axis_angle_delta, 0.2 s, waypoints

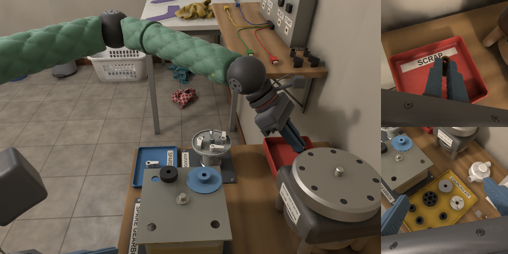R 663 -169 254, 58 51 -64, 80 -49 34, 110. L 955 224 58, 61 -36 -71, -51 -86 0, 8. Camera 701 -277 502, 0 79 -61, 100 -1 -2

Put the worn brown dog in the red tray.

right position: -0.1 0.0 0.0
left position: 0.0 0.0 -1.1; rotation: 0.20 0.70 0.68 0.7; gripper: 0.0
